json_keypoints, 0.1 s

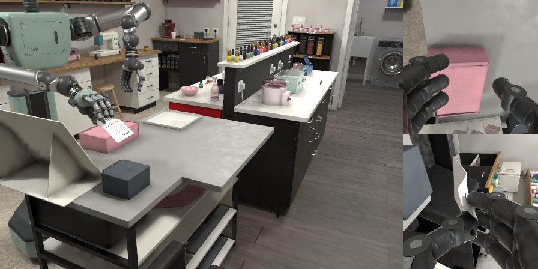R 875 -180 234, 95 0 -30, 30 7 95, 0, tips 0 -4 143, 23 6 144, 0 9 147, -23 3 145. L 536 213 209, 23 -19 -95, 95 25 18, 46, tips 0 33 145, 23 -31 147, 0 -31 147, -23 -31 146. Base. Camera 1817 -784 588, -60 71 -36, 76 65 1
{"right": {"points": [761.0, -179.8, 270.8, 872.3, -180.8, 224.8, 878.4, -179.4, 243.8], "thumb": [0.0, -4.0, 143.2], "index": [23.0, 5.8, 144.4], "middle": [0.0, 9.1, 146.6], "ring": [-23.0, 2.8, 145.1]}, "left": {"points": [508.7, 235.7, 323.7, 567.6, 221.1, 215.1, 505.0, 204.5, 203.3], "thumb": [0.0, 32.8, 145.1], "index": [23.0, -30.8, 146.5], "middle": [0.0, -30.7, 146.6], "ring": [-23.0, -31.3, 146.1]}, "base": [0.0, 0.0, 0.000]}

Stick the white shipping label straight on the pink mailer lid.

{"right": {"points": [716.3, -157.2, 269.9, 826.7, -158.5, 221.7, 833.1, -156.9, 240.6], "thumb": [0.0, 1.0, 141.1], "index": [23.0, 5.8, 144.2], "middle": [0.0, -1.9, 141.6], "ring": [-23.0, 2.7, 146.0]}, "left": {"points": [507.8, 235.5, 324.1, 566.8, 220.9, 215.6, 504.3, 204.3, 203.7], "thumb": [0.0, 33.4, 145.3], "index": [23.0, -30.7, 146.9], "middle": [0.0, -30.6, 147.0], "ring": [-23.0, -31.4, 146.1]}, "base": [0.1, 0.2, 0.000]}
